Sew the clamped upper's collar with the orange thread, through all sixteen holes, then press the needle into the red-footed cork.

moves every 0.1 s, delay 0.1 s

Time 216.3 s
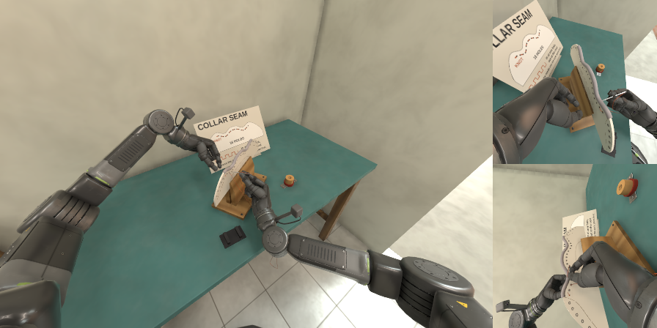C540 R497597356430453554539538584000t515540625i517553626m506543570r490541562l478539557e586599276 L473597368547576455458474413001t515465624i516442626m506456574r490459566l478460559e400579305 E514535

R497500499499498496500
R498501498497497494500
R499501499496496492500
R499501499497497492500
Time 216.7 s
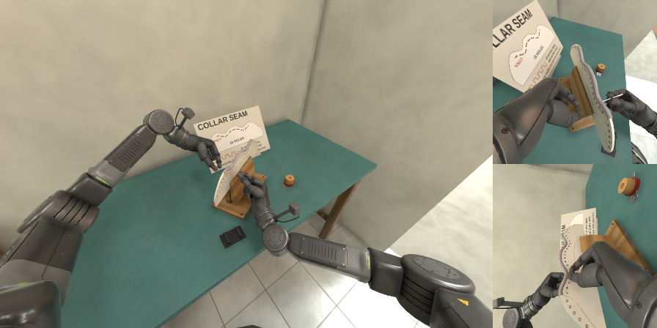C540 R495598357426459553539538584000t515540625i517553626m506543570r490541562l478539557e587598277 L473597368547576455458474413001t515465624i516442626m506456574r490459566l478460559e400579305 E514535

R498499499497497493500
R498499500498498495500
R499499500499498497500
hold
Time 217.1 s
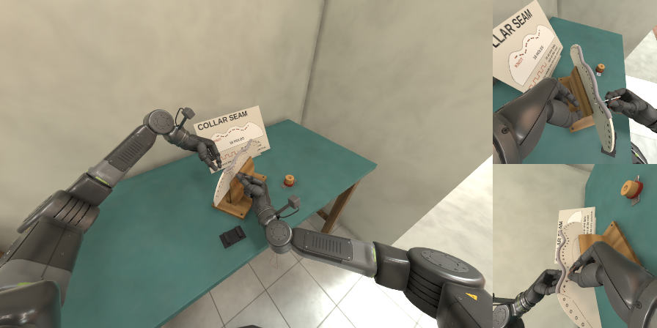C540 R494599357421467552539537584000t515540625i517553626m506543570r490541562l478539557e589594278 L473597368547576455458474413001t515465624i516442626m506456574r490459566l478460559e400579305 E514535

hold
hold
R498498500 L507498496502501505500
R494498502 L512498493505502509500
